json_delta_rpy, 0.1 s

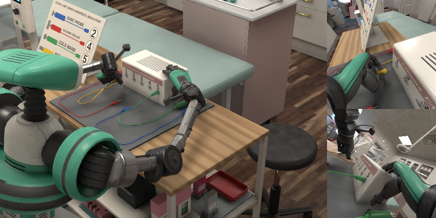R 741 22 97, 39 64 -66, 33 57 75, 96, tips 15 -12 123, 21 106 124, 4 106 125, -13 107 122, -28 104 102. L 699 266 53, 46 -9 -88, -19 -98 0, 1, tips 18 -34 106, 19 -57 108, 6 -44 64, -10 -40 58, -21 -40 52. Base. Camera -636 -996 1037, 68 52 -52, 60 -80 -2

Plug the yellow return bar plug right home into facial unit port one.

{"right": {"grip": 0.92}, "left": {"position": {"x": 0.6, "y": -0.3, "z": 0.7}, "grip": 0.00, "ring": {"ring_x": -1.0, "ring_y": -1.8, "ring_z": -0.4}, "little": {"little_x": -0.5, "little_y": -1.2, "little_z": -1.4}}}
